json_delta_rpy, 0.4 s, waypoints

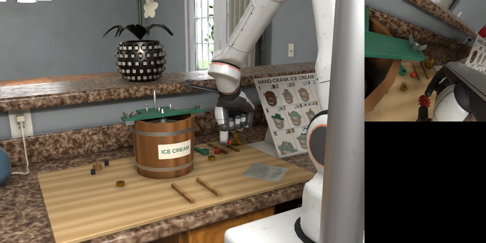R 581 -84 85, 0 1 -100, 72 -70 -1, 14, tips 24 41 154, 25 90 156, 9 64 89, -14 61 80, -31 60 73. Base. Camera -346 516 430, 88 -42 -24, -44 -90 -3

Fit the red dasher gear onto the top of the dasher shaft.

{"arm": {"position": {"x": 18.9, "y": 86.8, "z": 122.0}, "rotation": {"roll": 0.9, "pitch": 0.7, "yaw": -24.9}, "grip": 0.00, "thumb": {"thumb_x": 0.0, "thumb_y": 6.2, "thumb_z": -2.8}, "index": {"index_x": 1.1, "index_y": -6.5, "index_z": -2.4}, "middle": {"middle_x": 0.0, "middle_y": 0.0, "middle_z": -0.1}, "ring": {"ring_x": -0.2, "ring_y": 0.4, "ring_z": -0.4}, "little": {"little_x": 0.5, "little_y": -0.1, "little_z": 0.0}}, "base": {"forward": -0.1, "left": 0.0, "turn_left": 0.0}}
